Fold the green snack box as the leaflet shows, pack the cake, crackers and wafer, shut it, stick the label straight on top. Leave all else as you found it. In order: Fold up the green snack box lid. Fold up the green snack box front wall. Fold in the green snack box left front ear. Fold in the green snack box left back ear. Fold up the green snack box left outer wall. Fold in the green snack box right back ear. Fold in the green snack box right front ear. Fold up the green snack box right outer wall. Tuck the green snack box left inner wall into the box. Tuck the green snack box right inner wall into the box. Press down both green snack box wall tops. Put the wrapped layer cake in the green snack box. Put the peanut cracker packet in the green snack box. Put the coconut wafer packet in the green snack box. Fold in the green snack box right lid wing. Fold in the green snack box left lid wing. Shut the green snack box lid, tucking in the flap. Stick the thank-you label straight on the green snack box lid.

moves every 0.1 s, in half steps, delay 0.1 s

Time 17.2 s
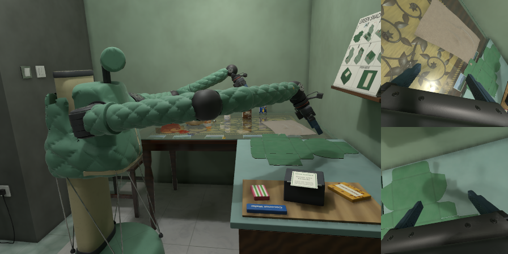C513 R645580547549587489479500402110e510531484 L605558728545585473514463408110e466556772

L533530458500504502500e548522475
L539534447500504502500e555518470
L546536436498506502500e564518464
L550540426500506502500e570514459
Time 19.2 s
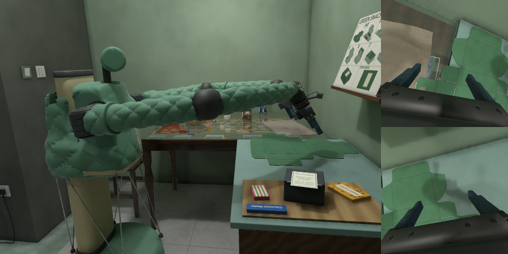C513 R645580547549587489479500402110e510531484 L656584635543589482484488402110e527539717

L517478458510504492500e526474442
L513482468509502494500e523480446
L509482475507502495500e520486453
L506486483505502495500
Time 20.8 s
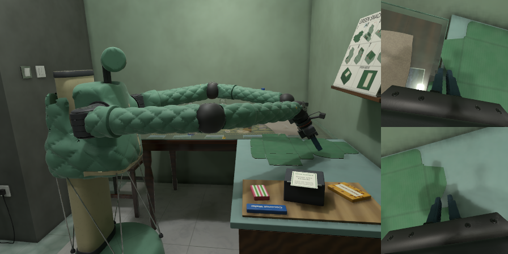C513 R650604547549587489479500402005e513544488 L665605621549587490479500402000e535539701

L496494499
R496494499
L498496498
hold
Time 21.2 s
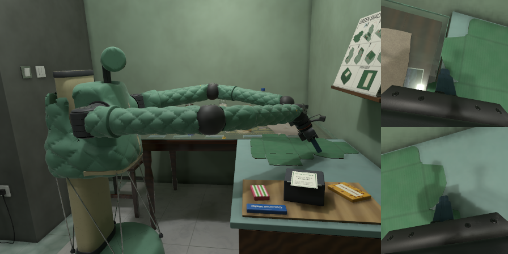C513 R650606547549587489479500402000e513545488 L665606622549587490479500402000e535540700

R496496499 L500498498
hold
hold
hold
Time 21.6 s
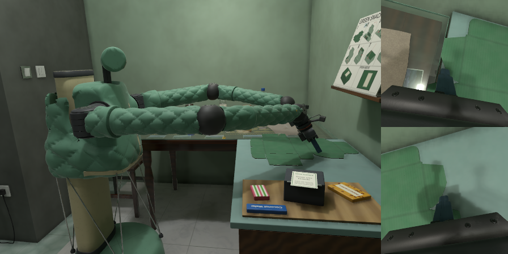C513 R650606547549587489479500402000e513545488 L666607621549587490479500402000e535540700

hold
R496506499 L496508499
R496518501 L496518499
R496524501 L496522499
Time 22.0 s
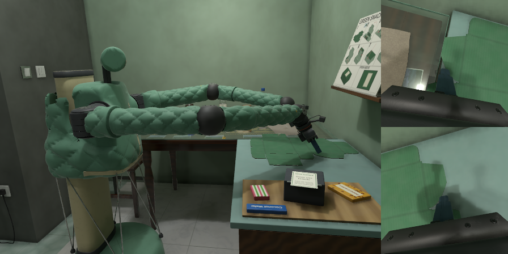C513 R649607547549587489479500402000e513546488 L666608621549587490479500402000e535541700

R495522503 L493518496
R493512515e511518527 L484508487
R484500527 L472498476500500500500
R459496520 L449496469
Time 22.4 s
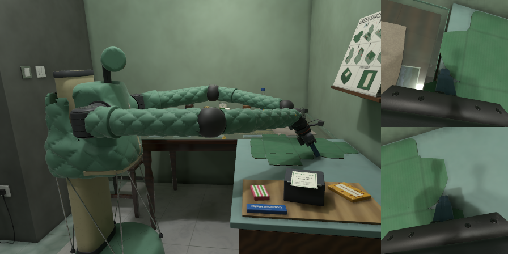C513 R649612549549587490479500402000e513548489 L664612620549586490479500402000e535542701

R437496499 L430498472e493500513
R427496485e480500449 L424496474e493494515
R428496481e479498451 L425496477
R429496479e477502451 L428498481
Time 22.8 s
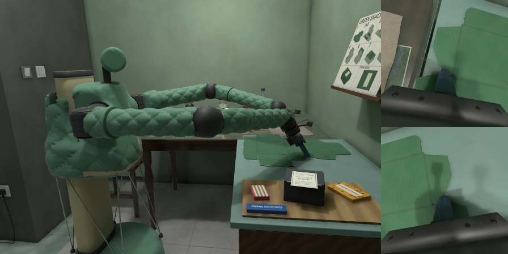C513 R633611549549586489479500402000e508544475 L647612613550586490479501402000e532539708

R428498481e477506452 L430498482
R426500481e477502454 L426498481
R426498481e476500456 L427498479
R426496481e474504456 L427498479
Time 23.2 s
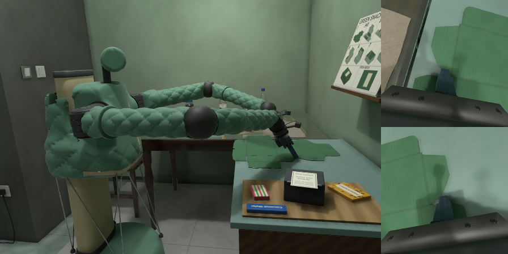C513 R620612545549586489479500402000e503542466 L634612610549586490479500402000e529537712

R427496479e472502456 L426498481
R429498479e473502460 L428498481
R430498482 L431498480
R446498487 L446498485
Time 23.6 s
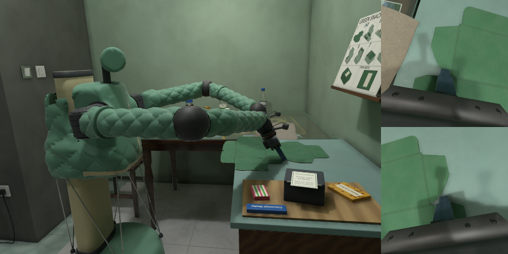C513 R604612541549586489479500402000e496540454 L618612606549586490479500402000e527536717

R465496491 L465498491
R483498494 L481498494
R488494498500500500530 L493494496498500502500
R476472507501500496500 L510476500493502505500
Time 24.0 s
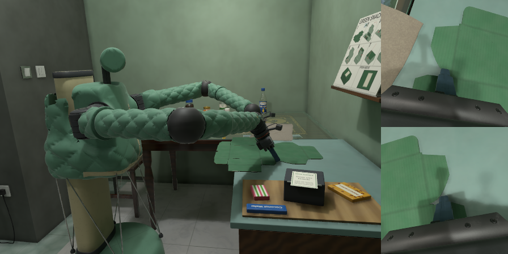C513 R598612540549587489479500402000e492540449 L612612604549587490479500402000e526536719

R459450520500500492540e496482497 L524458503488504508500
R438452532498500489540e496480497 L530464502481506513500
R424468542497500487540e498486500 L531482498474508517500
R419486547497500485540e502498502 L533494499472508519500
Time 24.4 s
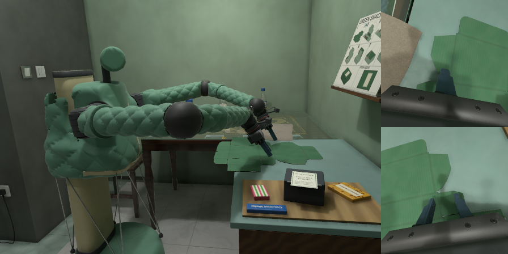C513 R587603545555583489479500402056e490536447 L617606604542588478476487404000e525536720

R421492549497500485540e507502507 L535494497472508517500
R425500550497500487524e515508517 L536492495472508517500
R423510556497500487500e522512525 L533494497472508519500
R425514556497500487500e526516532 L533490499470508516500
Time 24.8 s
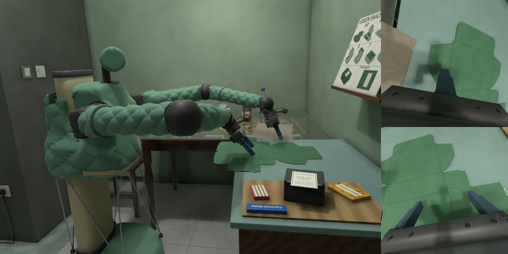C513 R570603556563576487479500402110e490535448 L625606604527586457474464410000e525543721

R427512557497500485500e529520537 L533490499470508516500
R425514556497500485500e532522541 L533490499470508516500
R430514551498500487500e532520545 L533490497472508517500
R455508532 L533490497472508519500
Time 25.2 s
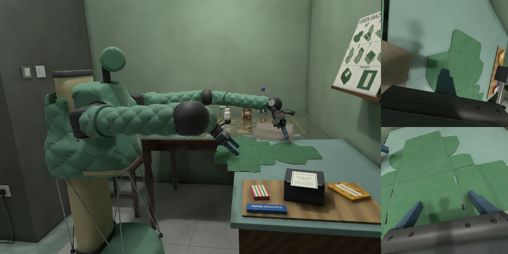C513 R555606569571568485479500402110e496537455 L633604604513577438475442423000e527552718

R483500511498500498500 L533492497472508519500
L533488499472506517500
L533488499472506517500
L533488499472508517500e530542424
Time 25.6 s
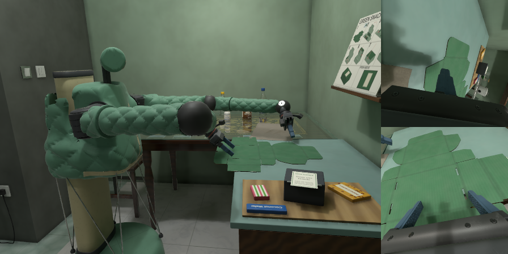C513 R551607572573567485479500402110e499538459 L641602604499563422481424438000e530562711

L535488499472508519500e532534413
L535488499472508519500e532534400
L531486500474506517500e534538395
L516490499484504509500e520530420
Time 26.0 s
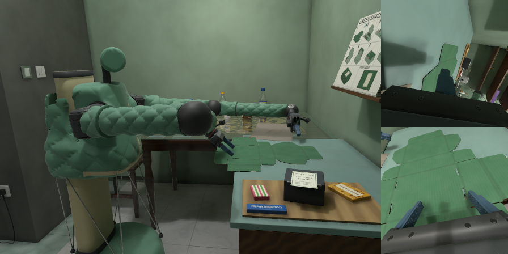C513 R551607572573567485479500402110e499538459 L649600604486544411490410457000e536569697

hold
hold
hold
hold
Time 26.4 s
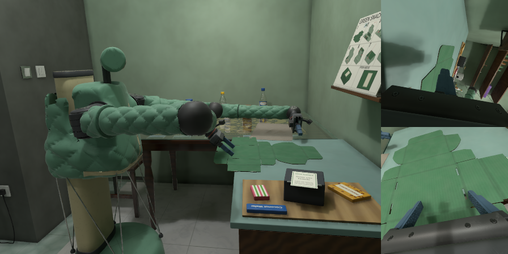C513 R551607572573567485479500402110e499538459 L651600604484539409492408462000e537572691

hold
L503490537515494497540e503498496
L509480577529488496540
L512474594534486495540
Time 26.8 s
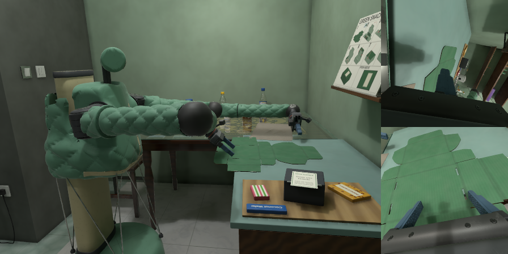C513 R551607572573567485479500402110e499538459 L652599610487546412492411455003e537571693

L512474590534486493540
L512478590536486493536
R503498505 L512480592536486493500e499452516
R521496535 L512484590536488493500e498452510
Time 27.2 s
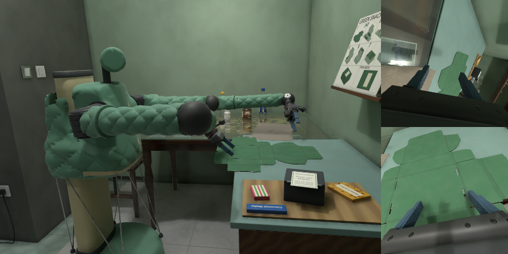C513 R552607572573567485479500402110e499538460 L655595633500570429494429430072e533559707

R541496570 L513490595536486493500e501462506
R552496586 L513502595536486495500e498476502
R554492586 L514506593534486495500e500474500
R550492584 L512510590536486493500
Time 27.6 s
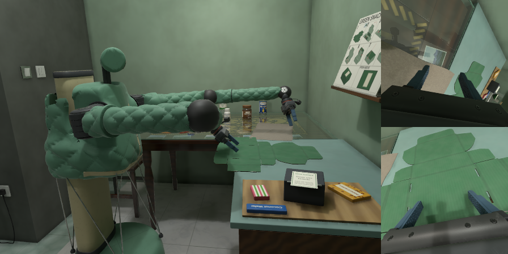C513 R561607587573567484479499402110e506539472 L659595651509584447499447415072e530552712

R550492584502500498500e535516589 L512508592536486493500
R550492584e531512588 L512510590536488493500
R549496581e528516585 L512510592536488493500
R537510560500500500500 L512510592536486493500
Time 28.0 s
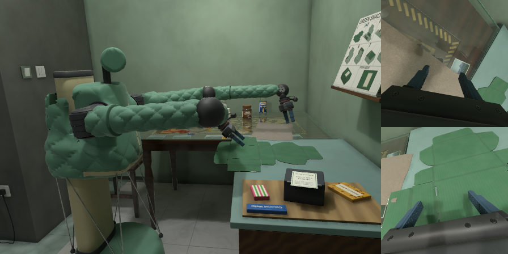C513 R573606606573567484479500402110e513539491 L662598672517595472506471405072e528546716

R523522539 L512508590536486493500
R511528517 L510516580534488495500
R504524503 L508526569529488496500e514506472
R496514497 L504538542517492497500
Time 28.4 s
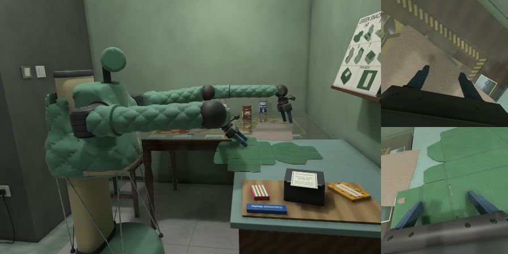C513 R578611613573567484478500402110e516544501 L665602691523597499515495401072e527544717

R496514499 L500546518
L499544504502500498500
L498530500
L496512497
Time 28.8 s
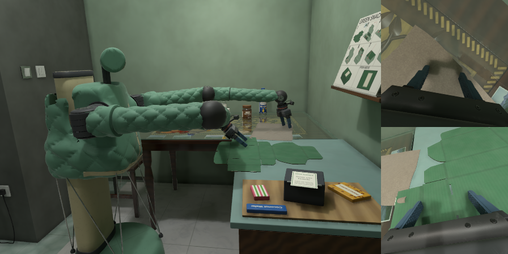C513 R577611614574566484479500402110e516544501 L666612696524597504517500401072e528547717

hold
hold
L498502498500500502490
L498502498500500502490
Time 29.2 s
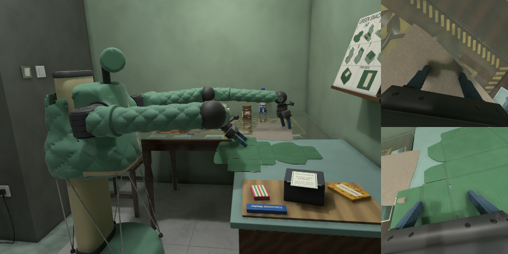C513 R577611614574566484479500402110e516544501 L666612696524597504517500401071e528547716

L498502498500500500490
L496502499500500500495
hold
hold
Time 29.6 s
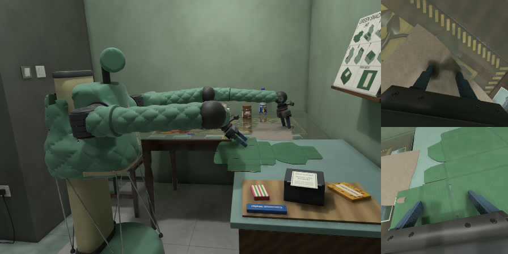C513 R577611614574566484479500402110e516544502 L666612696524597504517500401057e528547716

L498502498500500500490
L498502498500500500490
L496502497500500500496
hold
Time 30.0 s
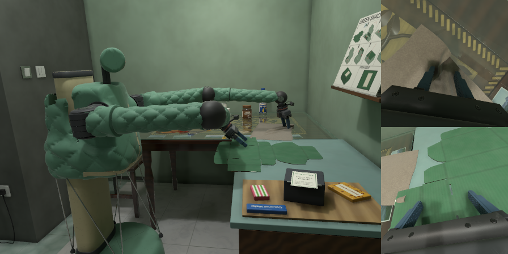C513 R577611614574566484479500402110e516544502 L666612696524597504517500402047e528547716

hold
hold
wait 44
L498502498500500500490
L498502498500500500490
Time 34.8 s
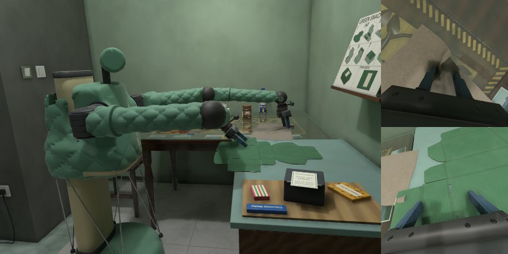C513 R577611614574566484479500402110e516544501 L666612696524597504517500402043e528547716

L496502497500500500490
hold
hold
L498502500500500500490
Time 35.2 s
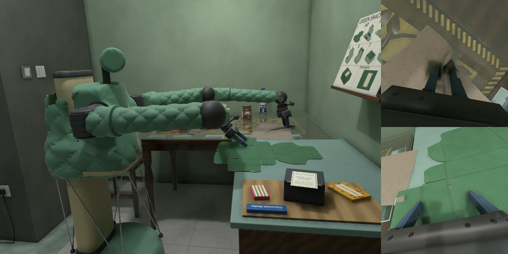C513 R577611614574566484479500402110e516544501 L666612695524597504517500402028e528547716

L498502498500500500490
L496502497500500500497
hold
L498502498500500500497
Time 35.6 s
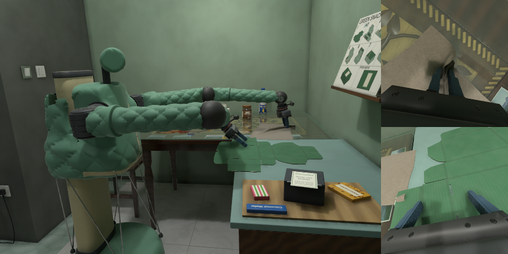C513 R577611614574566484479500402110e516544501 L666612696524597504517500402015e528547717

L498502498500500500497
hold
hold
L496502499500500500494
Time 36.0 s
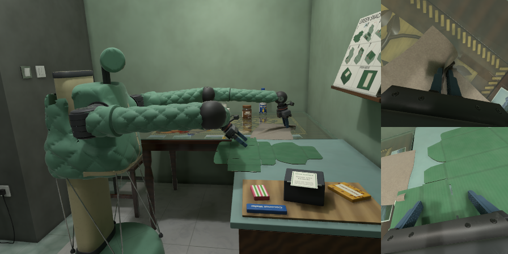C513 R577611614574566484479500402110e516544501 L666612695524597504518500402012e528547716

L496502497500500500494
hold
hold
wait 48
L510492510501498496500
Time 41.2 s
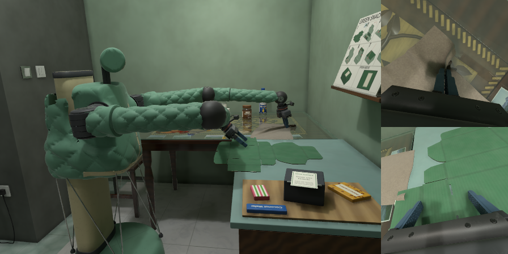C513 R577611614574566484479500402110e516544501 L666612695524597505518500402004e528547716

L524486523502496490500
L532486531504496482500
L534488533506494479500e512508480
L534492535506492479500e511506478
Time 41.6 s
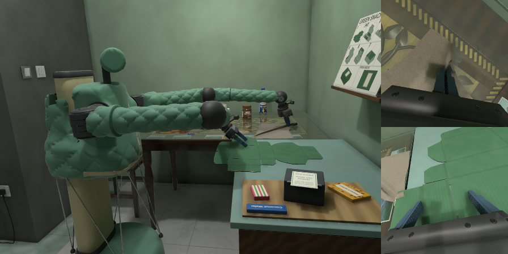C513 R577611614574566484479500402110e516544501 L672611701532594507520501402004e528548716

L536492536507492477500e513514478
L535494538507492477500
L536494536507492477500
L536494536505492476500
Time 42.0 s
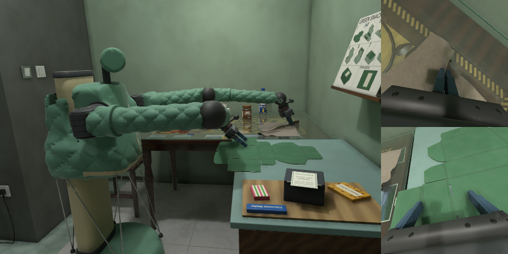C513 R577611614574566484479500402110e516544501 L680610709547587514527501404004e528548716

L534494533505492476500
L534494535506492479500
L530494533506492479500
L517494518
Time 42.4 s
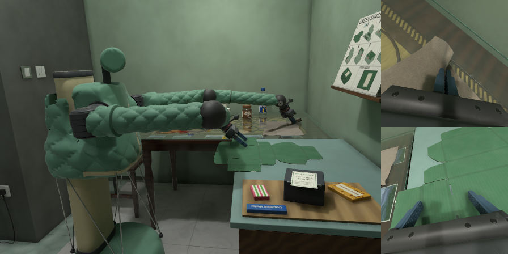C513 R577611614574566484479500402110e516544501 L689610718560577521533500406004e529551714

L503494507503498495500
hold
hold
hold
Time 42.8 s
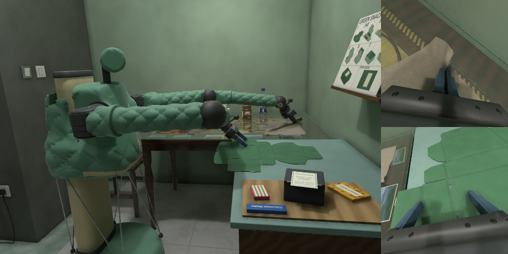C513 R577611614574566484479500402110e516544501 L690610719562575522534500406004e529551713

hold
hold
L494494499
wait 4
L489498512500498500500
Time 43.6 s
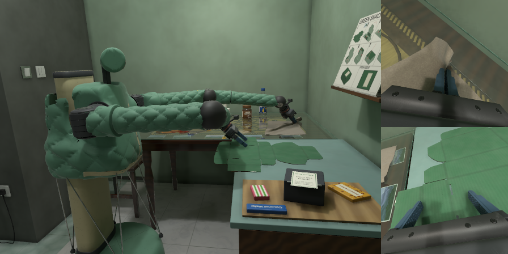C513 R577611614574566484479500402110e516544501 L690610719562575522534500406004e529551714

L482500527
L479504533500498500500e500514500
L480506527500498500540e503514496
L487502514500498500540e507516487
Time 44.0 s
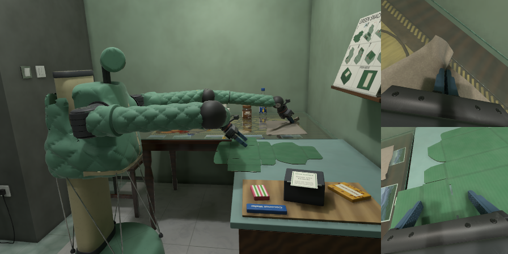C513 R577611614574566484479500402110e516544501 L687611725561576523535500406004e527551718

L493498503500500500540e510516480
L498498498500500500540e514514472
L498498498500500500532
hold
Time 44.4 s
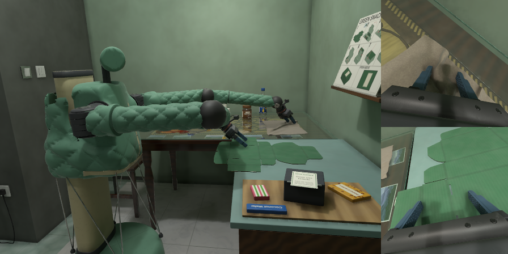C513 R577611614574566484479500402110e516544501 L686611726561575524536500407068e526551719

L493494496
L480468486500502502500
L467438473497504504500
L456424465497506505500
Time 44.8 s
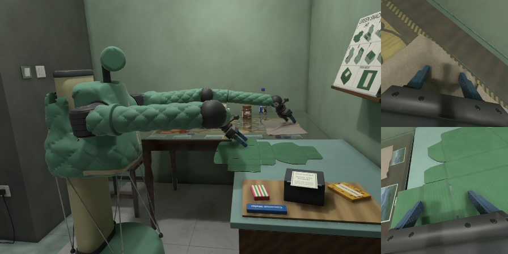C513 R577611614574566484479500402110e516544502 L684607724561576523535500406072e525549722

L455432462498508508500
L469458473499506506500e500484502
L488484489
L499496496
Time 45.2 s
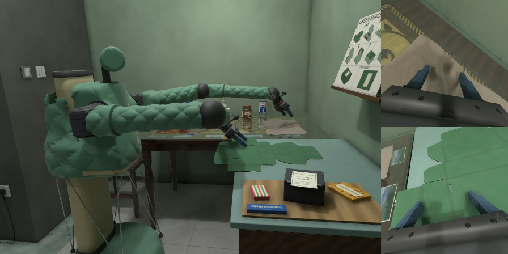C513 R577611614574566484479500402110e516544501 L676596718559578519531500405072e519542729

hold
hold
hold
hold
L496494497
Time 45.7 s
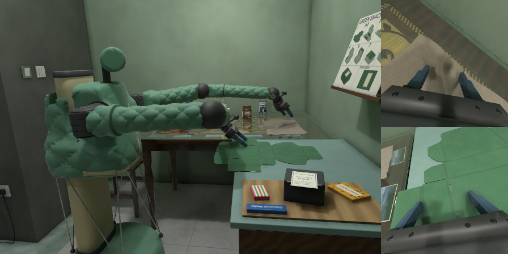C513 R577611614574566484479500402110e516544501 L677596718559579519531500405072e519541729

hold
hold
hold
L488496461489508506460
L477494420475516511460
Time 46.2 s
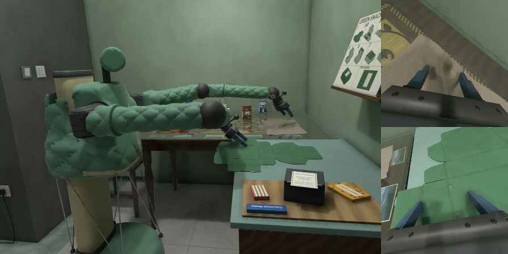C513 R577611614574566484479500402110e516544501 L677596718559579519531500405072e519541729

L474492405471520511460
R495510493 L475492403471520512460e512516482
R488488479e495496483 L474492405471520512477e517514479
R477466461e491486465 L473490403471520512500
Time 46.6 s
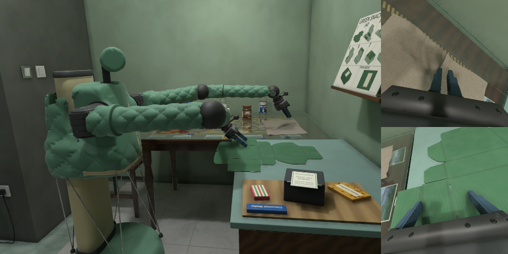C513 R577611613573566484479500402110e516543499 L672596697552585492517481403000e519543730

R465464440e483482442 L470488404471520512500
R452482425e478494426 L470484404471520512500
R450494416e475502423 L472486407471520512500
R448498414e471500423 L472490405471520512500
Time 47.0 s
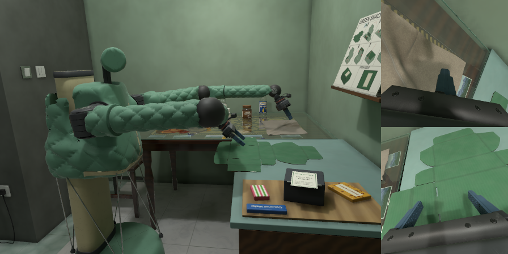C513 R570606602573567485479500402110e512540488 L667594679542586470507464407000e520545728

R450500416e468500424 L472494407471520512500
R449498418e466502426 L474494407471520512500
R446504424e466506428 L476492407471520512500
R444512432e468512438 L474498407471520512500
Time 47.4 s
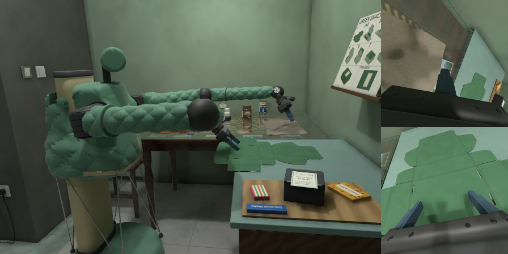C513 R560606583573567485479500402110e505538470 L662593659528580447498445416000e523550724

R466508458e481510463 L476502407471520511500
L479506410471520511500
R498496500 L482508407471520512500
L482514407471520512500
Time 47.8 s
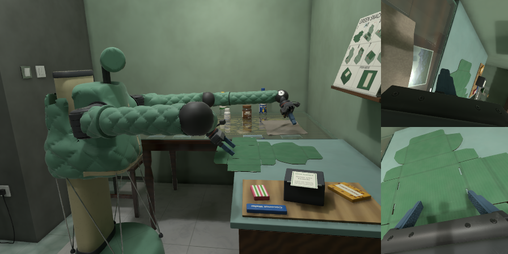C513 R552607574573567485479500402110e500538461 L657594638512568428492428431000e528558715

L480512406471520512500e534548411
L481514404471520512500e536542401
R498498500 L482512409473518511500
L485512415476518509500
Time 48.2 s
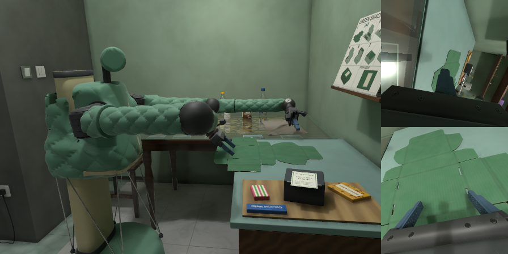C513 R552607574573567484479500402110e500538461 L654598618494550414491414450000e534567701

L490506449484510507500
L493500482
L495496503498500500500
L496496501
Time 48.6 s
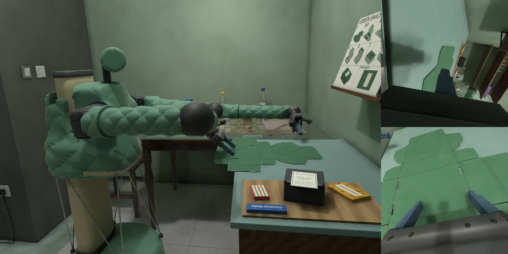C513 R552608574573567484479500402110e500538462 L652600606484539409492408462000e537573690

hold
hold
hold
R496504499 L497498493
